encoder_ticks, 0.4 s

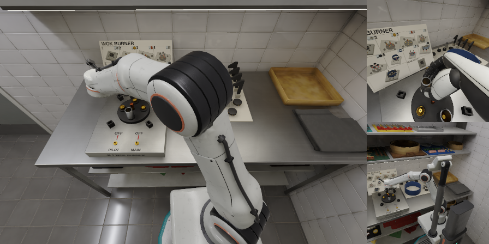R joints -44 24 97 -72 62 126, 655 354 158, 41 28 -87, 56 -83 0, 28, tips 22 41 176, 34 91 178, 9 91 178, -15 61 80, -31 60 72. Torso joints 512. Base. Camera 16 151 711, 60 -6 -80, -10 -100 0
1552,2317,3150,1227,2751,3480,28,22,41,176,34,91,178,9,91,178,-15,61,80,-31,60,72,512,0,0,2048

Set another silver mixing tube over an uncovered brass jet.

1552,2328,3158,1219,2737,3504,13,24,55,173,32,82,176,8,85,175,-15,61,79,-31,59,72,512,0,0,2048
